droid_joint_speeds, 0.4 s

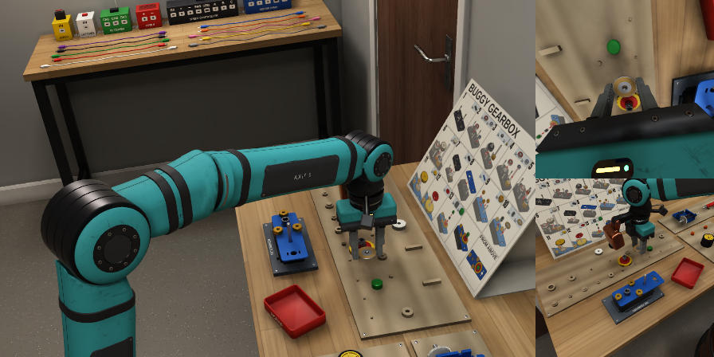R joints 28 6 102 0 72 -57, 633 -302 55, 0 1 -100, -49 87 1, 39. Camera -428 -597 928, 77 36 -53, 37 -93 -10

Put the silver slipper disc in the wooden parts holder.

[0.00, 0.03, 0.06, 0.00, -0.09, 0.00, 0.73]
